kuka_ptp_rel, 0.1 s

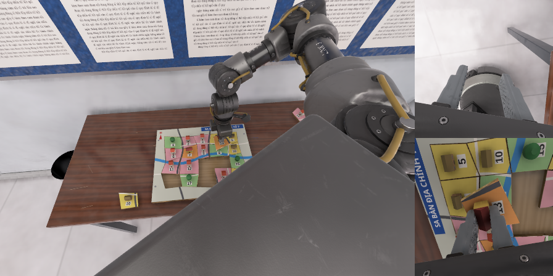R joints 88 48 -120 121 -63 -17 -86, 393 -325 856, 1 -1 -100, -91 41 -1, 17. L joints 90 72 -114 107 -66 -7 -20, 395 503 879, 0 0 -100, 60 -80 0, 44. Torso joints 788. Base. Head -37 57. Camera 106 -42 1471, 43 -32 -84, -60 -80 0

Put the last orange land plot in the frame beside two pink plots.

R: PTP_REL {A1 -1.06, A2 -4.39, A3 0.41, A4 1.03, A5 -0.92, A6 -1.44, A7 7.25}
R: GRIP(12.5)
L: PTP_REL {A1 -0.06, A2 -0.04, A3 -0.02, A4 -0.08, A5 0.08, A6 0.00, A7 -0.04}
